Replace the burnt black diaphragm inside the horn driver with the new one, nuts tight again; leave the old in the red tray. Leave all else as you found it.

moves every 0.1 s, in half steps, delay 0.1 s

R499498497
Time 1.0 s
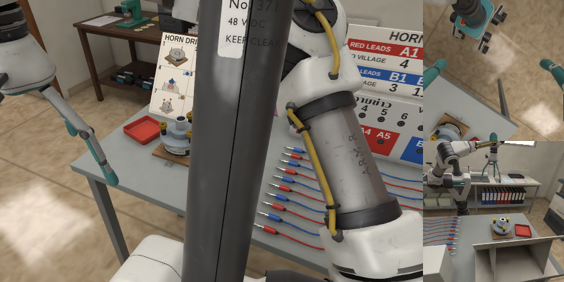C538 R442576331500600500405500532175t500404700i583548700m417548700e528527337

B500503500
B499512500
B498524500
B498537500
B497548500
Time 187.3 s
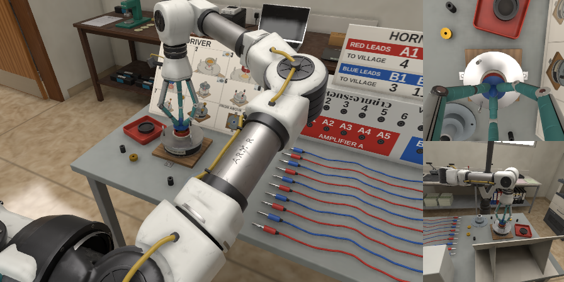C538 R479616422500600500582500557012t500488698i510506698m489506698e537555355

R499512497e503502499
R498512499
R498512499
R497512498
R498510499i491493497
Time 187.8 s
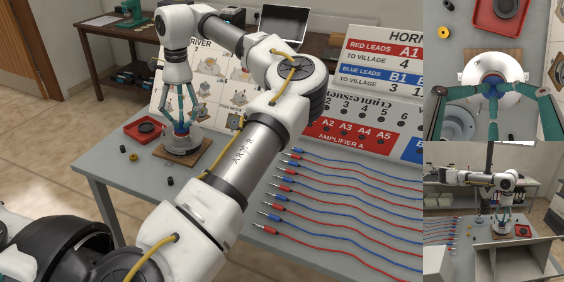C538 R479619422500600500582500557012t500488698i510506698m489506698e537555355

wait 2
Rt500505498i493495497m508496497
Rt500502499i498498499m503499499
Rt500499500i501500500m499500500
Rt500499500i501501500m499501500
Rt500498500i501501500m498501500
Rt500498500i502501500m498501500
R497498498t500494500i506503500m495503500
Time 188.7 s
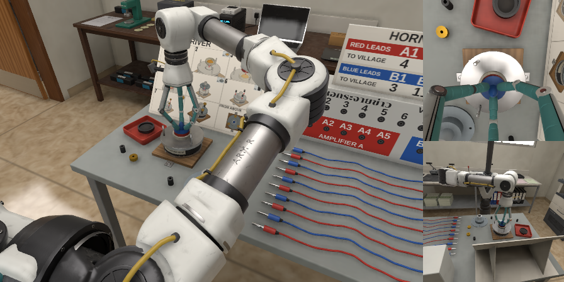C538 R480619422500600500582500557016t500485698i512507699m488507698e537555355

Rt500489501i511506501m490506501
Rt500489501i511507501m489506501
Rt500492501m492505501
Ri503502500
hold
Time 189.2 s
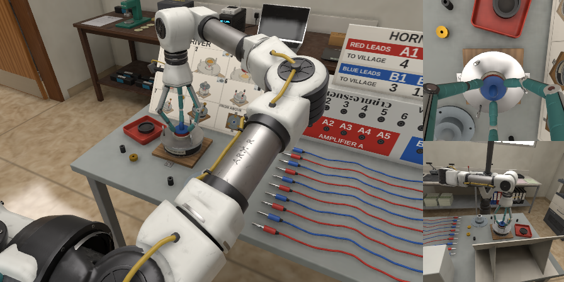C538 R479619422500600500582500557045t500471700i525514700m475514699e537555355

R498494499
R498480499
R498460496500504500500
R502436485500510500500
R511422469500518500500
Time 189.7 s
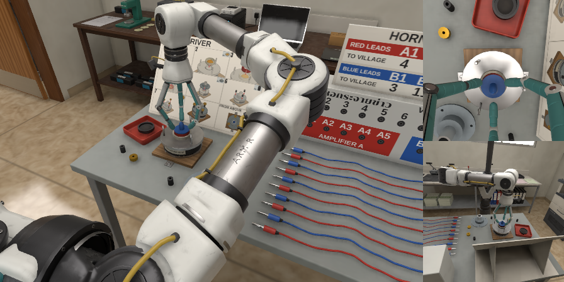C538 R480614422500600500584500555045t500471700i525514700m475515700e537553354

R525426443500524500500
R538444416500526500500
R546466395500528500500
R550484388500528500500e575496412
R551502386498530499500
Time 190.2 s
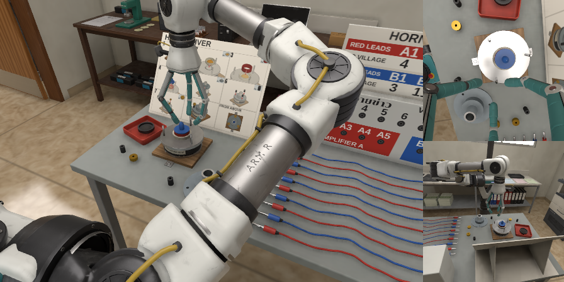C538 R489604402500600501593500536045t500471700i525514700m475515700e548549341

R550514388498528499500
R548532391497528501500
R544548401497528501500
R535564421497528501500
R522574443498524499500e539538449
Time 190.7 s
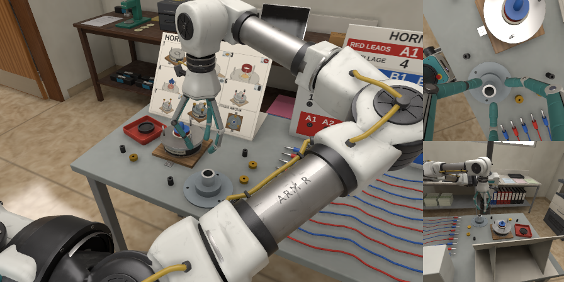C538 R498611383500600501598500518045t500471700i525514700m475515700e562554322

R509572468498518499500e526532471
R505562484498514499500e515526486
R499538495
hold
hold
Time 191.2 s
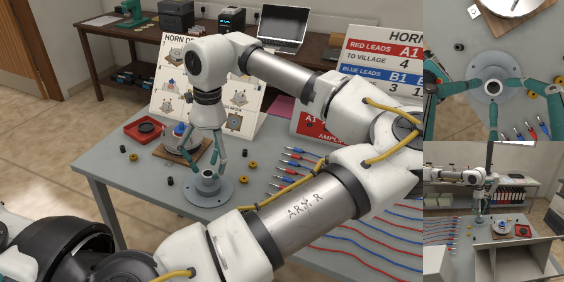C538 R500623379500600500600500508045t500471700i525514700m475515700e565558319

hold
hold
R498510499
R498524499
R498536499
R498536499
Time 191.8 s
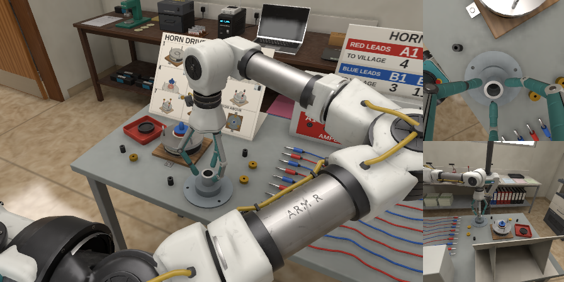C538 R500627379500600500600500508045t500471700i525514700m475515700e565560319

R497524498
R497510498
hold
hold
Rt500503500i497498500m502498500
Rt500509500i493496500m507496500
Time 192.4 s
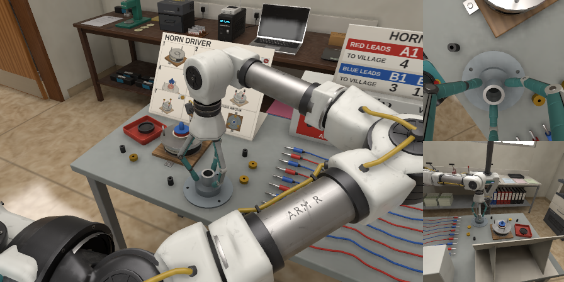C538 R500630379500600500600500508044t500472700i524514700m475514700e566562319

Rt500502500i498499500m502499500
Rt500508498i490494497m510494497
Rt500517495i479488493m521488493
Rt500526491i469482487m531482487
R498494499i469483487
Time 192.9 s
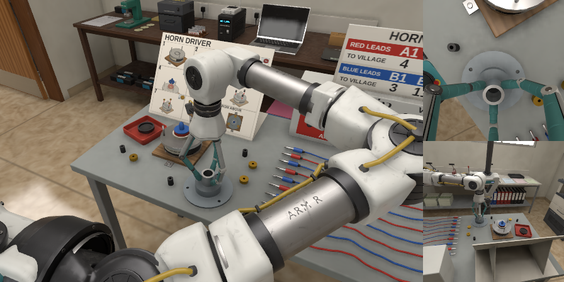C538 R500630379500600500600500508029t500479699i519510699m482511699e566562319

R498476499
R497452501m529482487
R492420505
R487394513500498500500i470482487e483456506
R482378531e470442519
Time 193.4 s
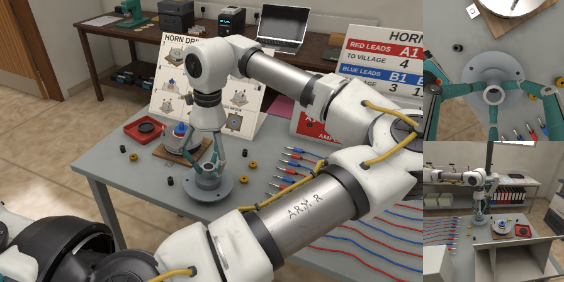C538 R500620380500600500600500508028t500480698i518511699m482510699e564557320

R473376549500496500500
R462388573
R452406590500496500500
R444428606
R440448613501496498500m531483487
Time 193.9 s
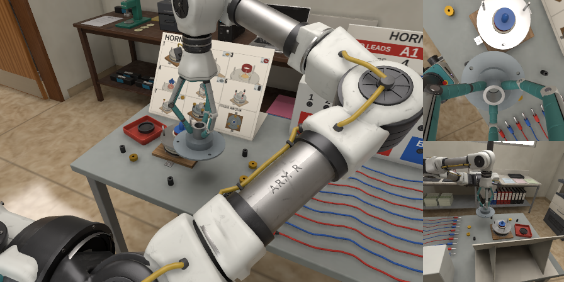C538 R492597395499600499599501511028t500480698i517511699m482510699e552546333

R438466621e411478592
R439482620e409486588
R447508606503498499500e426504575
R457534581e448516557
R476554549503498499500
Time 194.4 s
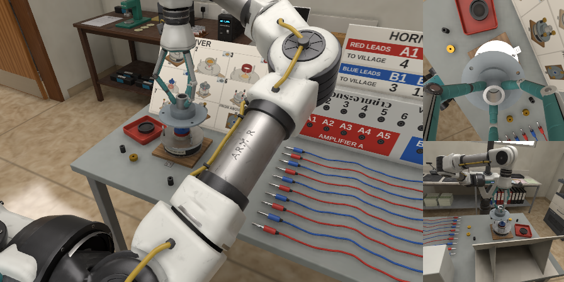C538 R481596419500600499599500512028t500480698i518511699m482511699e534543351

R488554521
R496536502
R499518497
hold
hold
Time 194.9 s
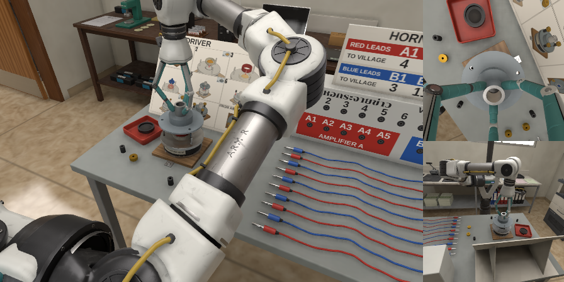C538 R479604422500600500599500513028t500480698i518511699m482511699e534546353

hold
R497496498500498500500
R497498498499494497500t500522493i470481487m531484487
R496500500500488496500
R496502500
R497504498
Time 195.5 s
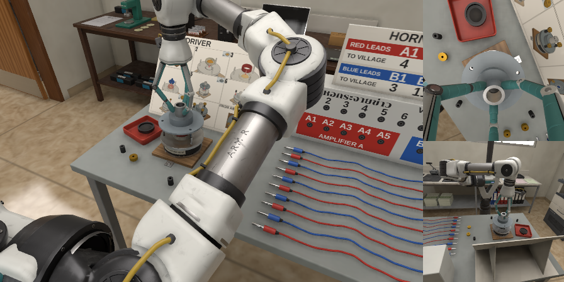C538 R479604422501600500598499517028t500480698i518511699m482511699e533547353

R497504498
R497504498
R497504498
R497506498
R498506499
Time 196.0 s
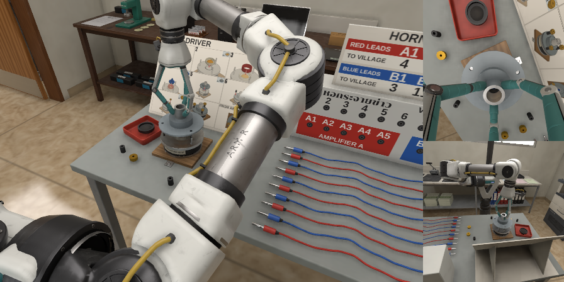C538 R479606422502600500598498518028t500480698i518511699m482511699e534547354

R498508499
R497510498
R498510496
R497510498
R498510499
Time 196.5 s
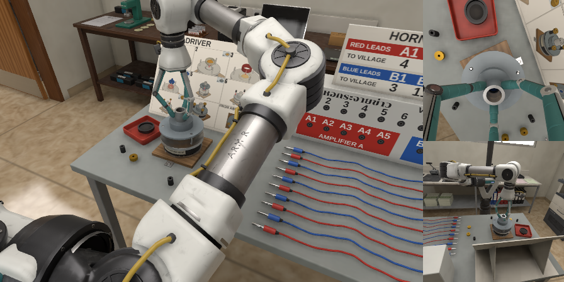C538 R479609422502600500598498518028t500480698i518511699m482511699e534549354

R497510498
R497510498
R497510498
R497510498
R498510499
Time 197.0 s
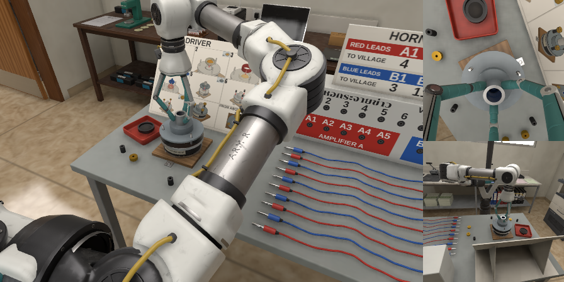C538 R479612422502600500598498518028t500480698i518511699m482511699e535550354

R498510499
R498510499t500521493i469482486m531483486
R497510498
R497510498
hold
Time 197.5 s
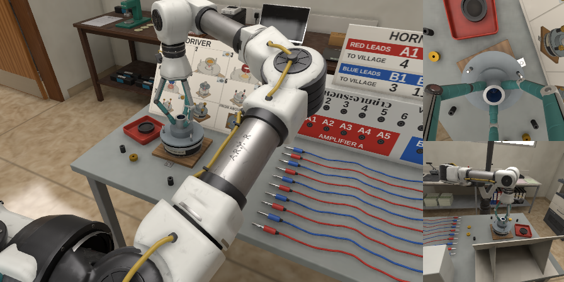C538 R479615422502600500598498518028t500480698i518511699m482511699e535552355

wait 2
R498500499t500516495i476486490m524487491
Rt500505499i492495498m508496498
Rt500499500i501500500m499500500
Rt500499500i501501500m499501500
Rt500499500i501501500m499501500
R497498498t500498500i502501500m499501500
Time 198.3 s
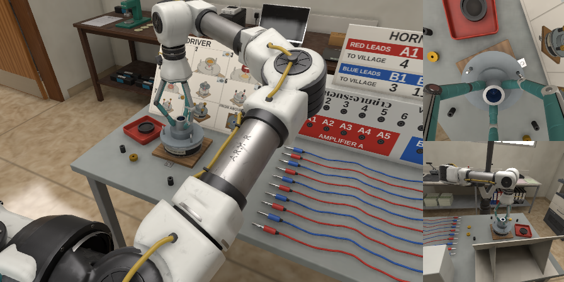C538 R479616422502600500598498518033t500478699i520512699m480512699e536552355

Rt500495500i505503500m496502500
Rt500494500m496502500
Rm496502500
hold
R498494499t500499500i501500500
R498480499t500500501
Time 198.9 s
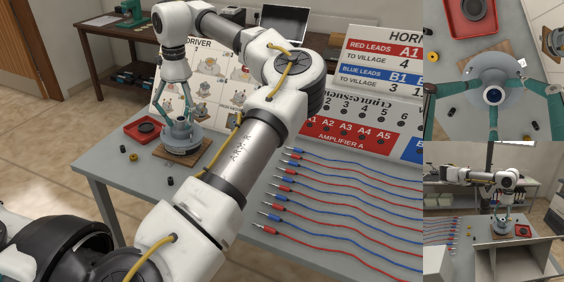C538 R479616422502600500598498518045t500471699i525515699m475515699e536552355

R498460499t500500501
R497430498
R505414496499504502500e490464489
R536424491499508502500
R576452485501512503500
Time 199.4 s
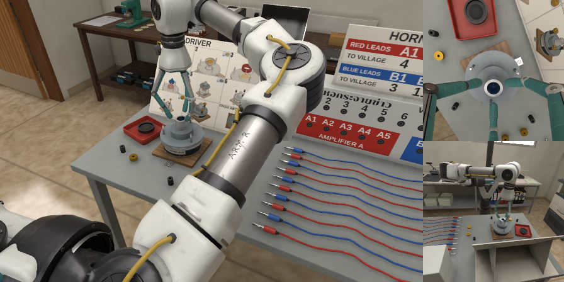C538 R481603422501600500599499517046t500471700i525515699m475515699e534546353

R609482481501514503500
R623500477501514503500
R623514477500514500500
R620526478498514499500
R615540477498516499500e557528447
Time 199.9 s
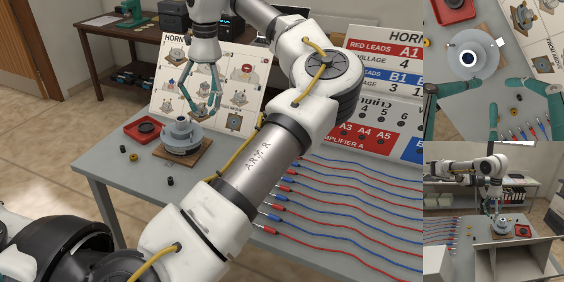C538 R503603418499600501600501507046t500471700i525515699m475515699e548550341

R610552479498516499500
R597570481501514498500
R579586484501514498500
R555596489501514498500
R535594493500512500500
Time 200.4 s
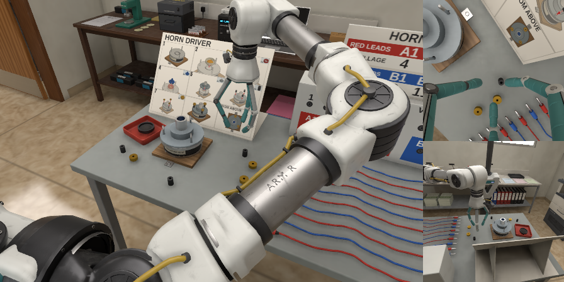C538 R525617414500600500600500496046t500471700i525515699m475515699e559558331

R515582495500510500500
R504566498
R498540499
hold
R498502499
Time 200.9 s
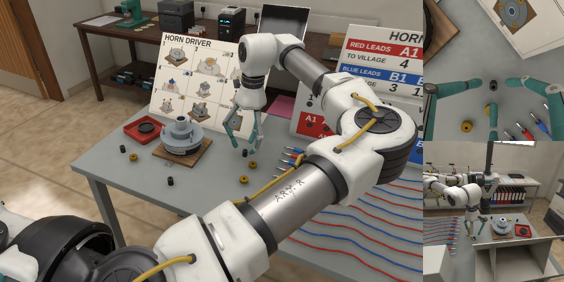C538 R529633414500600500600500491046t500471700i525515699m475515699e561564330

hold
hold
hold
R497508498
R497520498
R497528498
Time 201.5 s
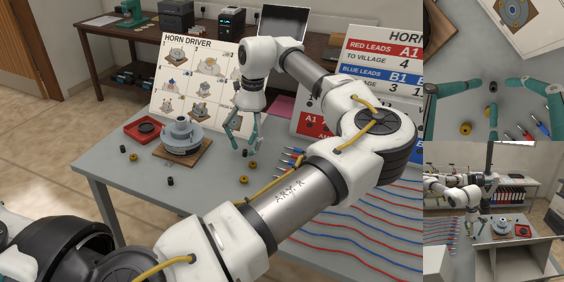C538 R528634414500600500600500491046t500471700i525515699m475515699e561565330

R498528499e501508503
R498518499e500506504
hold
hold
hold
